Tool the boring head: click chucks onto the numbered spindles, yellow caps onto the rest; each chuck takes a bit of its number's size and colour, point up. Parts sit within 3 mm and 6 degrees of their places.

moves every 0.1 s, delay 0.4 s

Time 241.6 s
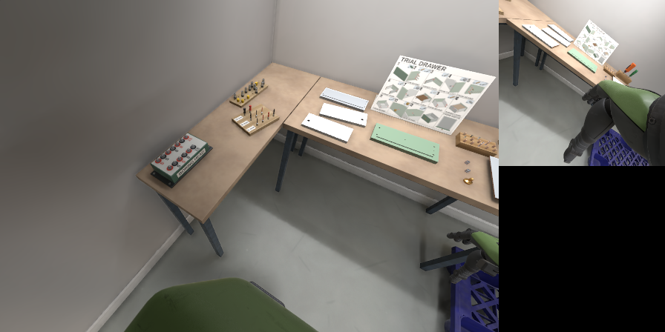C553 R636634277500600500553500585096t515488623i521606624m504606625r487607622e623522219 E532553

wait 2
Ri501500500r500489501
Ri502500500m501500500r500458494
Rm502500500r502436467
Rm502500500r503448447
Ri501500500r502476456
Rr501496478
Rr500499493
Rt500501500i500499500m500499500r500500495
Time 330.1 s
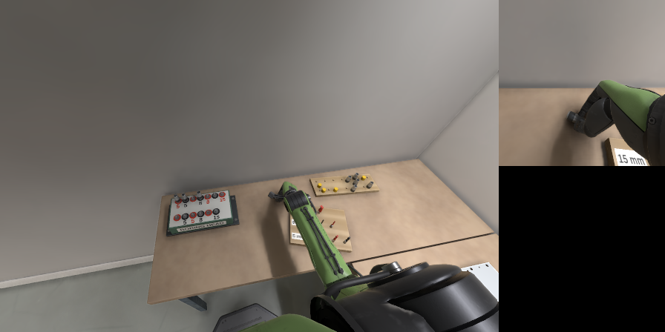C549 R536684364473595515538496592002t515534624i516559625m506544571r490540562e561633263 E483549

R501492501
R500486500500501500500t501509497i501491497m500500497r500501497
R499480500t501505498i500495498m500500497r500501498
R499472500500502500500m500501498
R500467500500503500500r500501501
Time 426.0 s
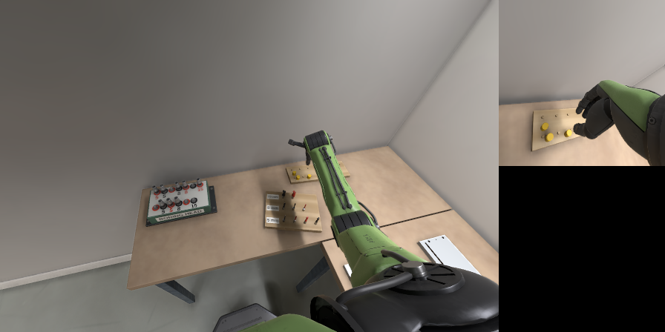C549 R569653391502600502549497587019t515530624i524564625m506564625r490540566e568615296 E483549

R500498498 B514499486
R498497498
hold
hold
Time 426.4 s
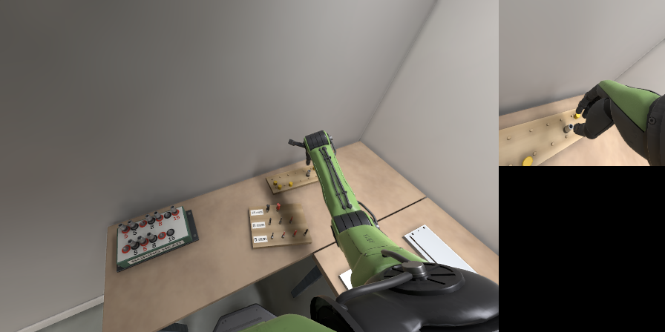C549 R569654391502600502549497587019t515530624i524564625m506564625r490540566e568615294 E483549

hold
hold
R501507501 B500500500
R503515501500499500500
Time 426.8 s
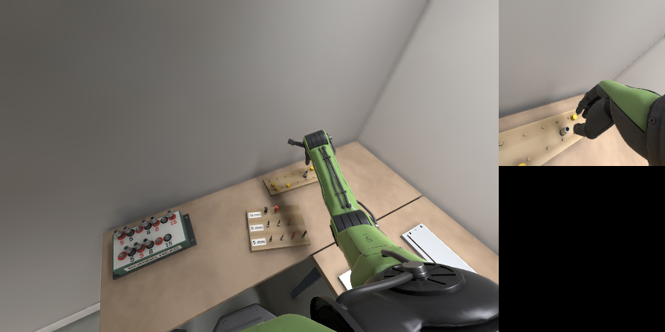C549 R568653392502600502549497587019t515530624i524564625m506564625r490540566e568615297 E483549

R504528501500498500500
R505538502500497500500
R504539501500496500500
R502533500501496500500
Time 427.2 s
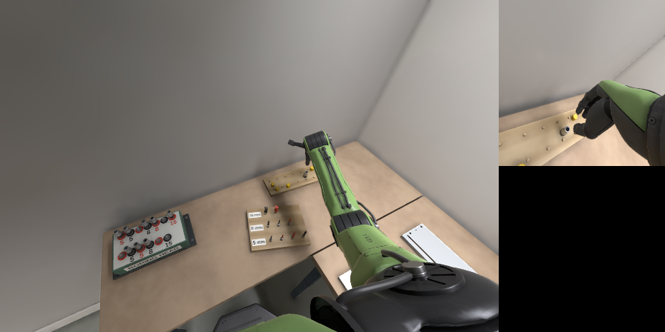C549 R569656392502600502548497587019t515530624i524564625m506564625r490540566e568616296 E483549

R500523499501497500500
R500515499500498500500
R500507500
hold
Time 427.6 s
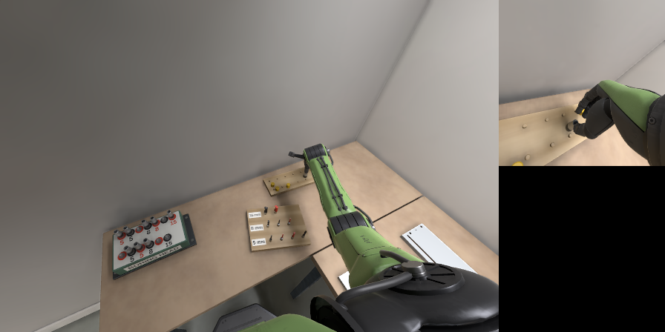C549 R570672392501600502544497590019t515530624i524564625m506564625r490540566e565617295 E483549

hold
hold
Rt500505500i500496500m500496500
Ri500495500m500495500
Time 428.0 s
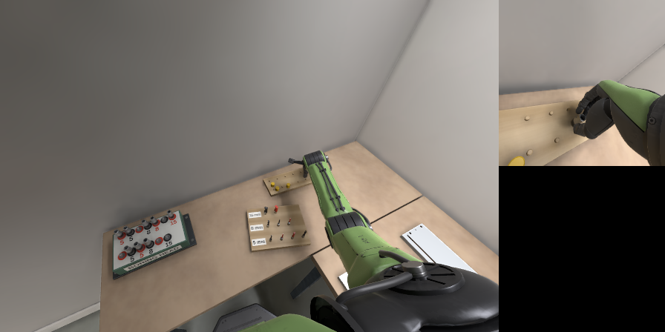C549 R570676392501600502542497591019t515530624i524564625m506564625r490540566e565617296 E483549

Rt500505500i500495500m500495500
Rt500505500i500494500m500495500
Rt500501500i500494500m500495500
Rt500502499i500499499m500499499
Rt501509497i499497498m500497498r500500499
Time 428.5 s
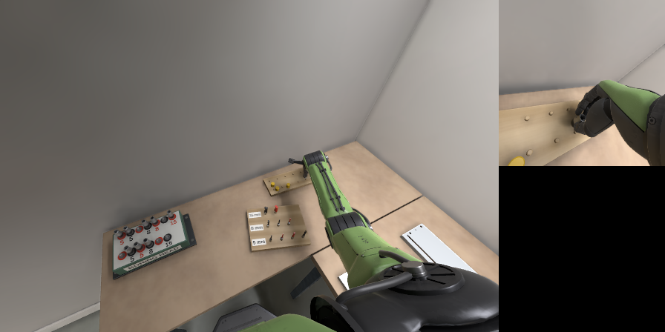C549 R571676392501600502542497591010t515534625i524559626m506559626r490540566e565617296 E483549

Rt502517494i498496497m500495496r500500497
R500499500t502519493i498493497m500492496
R500494500t502517494i498492497r500500497
R500486501500502500500t502515495m499491496r500500497
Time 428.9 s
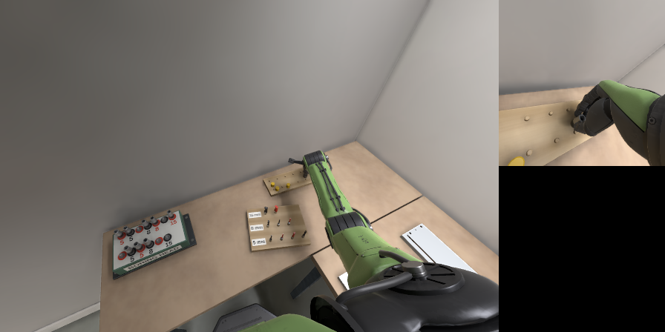C549 R571676392501600502542497591008t515535624i524557625m506558625r490540565e565617296 E483549

R499473501500503500500
R498462500500504500500r500500497
R492456496500504500500
R484457493500501500500r500501497
